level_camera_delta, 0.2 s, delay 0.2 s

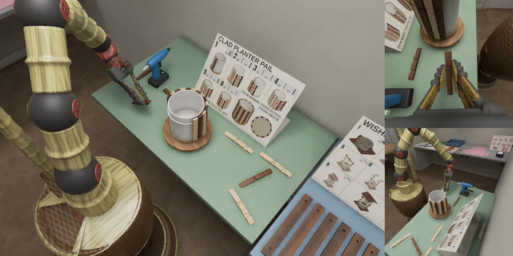R -214 906 750, 49 80 -35, -59 1 -81, 18. Base. Camera 1001, 0 83 55, 100 0 0

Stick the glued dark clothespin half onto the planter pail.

R535467440475460448496
